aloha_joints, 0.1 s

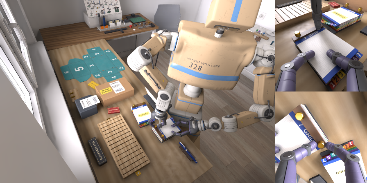R joints 102 19 -127 104 -56 2 -108, 369 -205 57, 0 -1 -100, 17 -98 1, 17, tips 0 -18 146, 0 16 146. L joints 43 17 -75 86 -30 -6 129, 349 -94 45, 9 -87 -49, -99 -11 1, 24, tips 0 20 146, 0 -21 147. Torso joints 432. Base. Camera 926 -235 914, -68 -13 -72, -25 96 7
[0.744, 0.303, -1.300, 1.502, -0.516, -0.098, 2.252, 0.19, 0.000, 0.020, 0.146, 0.000, -0.021, 0.147, 1.788, 0.338, -2.224, 1.809, -0.971, 0.027, -1.892, 0.14, 0.000, -0.018, 0.146, 0.000, 0.016, 0.146, 0.432, 0.000, 0.000, 0.000]

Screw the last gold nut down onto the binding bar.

[0.747, 0.304, -1.302, 1.508, -0.523, -0.115, 2.257, 0.18, 0.000, 0.020, 0.147, 0.000, -0.020, 0.147, 1.818, 0.340, -2.244, 1.829, -0.945, 0.037, -2.378, 0.14, 0.000, -0.018, 0.146, 0.000, 0.016, 0.146, 0.428, 0.000, 0.000, 0.000]
